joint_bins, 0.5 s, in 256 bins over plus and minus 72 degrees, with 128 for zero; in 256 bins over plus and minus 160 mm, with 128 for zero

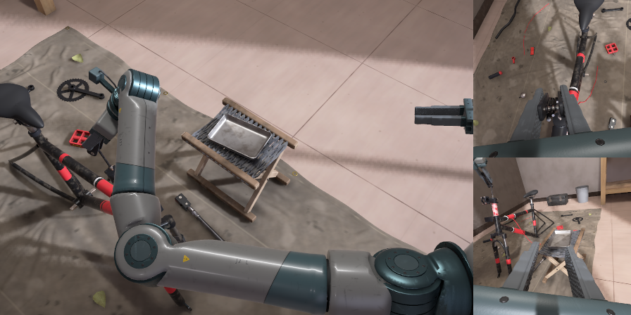R joints 25 23 -13 101 -94 66 -28, 649 -87 586, 33 91 -26, 85 -41 -33, 45. L joints 64 77 -49 84 47 -94 62, 560 805 703, 18 57 -80, 91 -42 -9, 28. Torso joints 342. Camera -166 537 1596, 58 -7 -81, -11 -99 1

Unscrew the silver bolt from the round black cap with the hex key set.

128 128 128 128 128 128 128 89 148 97 112 81 99 102 147 0 128
